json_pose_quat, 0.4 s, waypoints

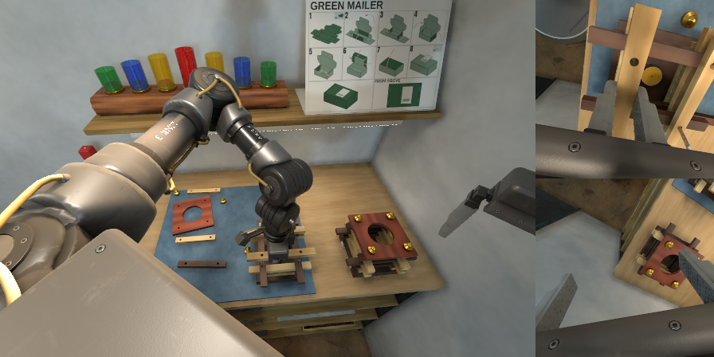R 404 -157 468, 0 0 -100, 19 98 0, 110. L 365 171 172, 0 0 -100, 80 60 0, 19. Base. Head 32 46. Camera 119 42 762, 59 37 -72, 53 -85 0
{"right": {"position": [0.404, -0.157, 0.468], "rotation": [0.000, 0.098, 0.995, 0.001], "gripper": 0.110}, "left": {"position": [0.365, 0.171, 0.172], "rotation": [0.001, -0.450, -0.893, 0.001], "gripper": 0.019}, "base": [0.000, 0.000, 0.000], "head": [0.555, 0.800]}

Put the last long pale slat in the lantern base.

{"right": {"position": [0.404, -0.156, 0.468]}, "left": {"position": [0.365, 0.171, 0.162], "gripper": 0.011}}
